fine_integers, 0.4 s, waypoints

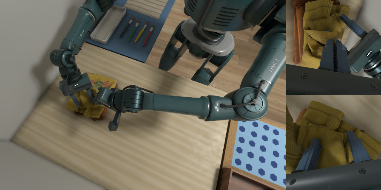R 642 -181 79, 26 40 -88, 93 -36 11, 49. L 603 -105 149, 30 -66 -69, 29 -63 73, 3. Base. Camera 631 146 684, -29 -25 -93, -68 74 1
64197,-18071,7948,-23470,-16618,-6754,4920,60254,-10516,14866,22856,4972,2086,348,0,0,0

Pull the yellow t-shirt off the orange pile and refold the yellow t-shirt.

64170,-18025,7298,-23495,-16592,-6751,4920,60255,-10513,14864,22860,4977,2082,0,-11,-6,-3
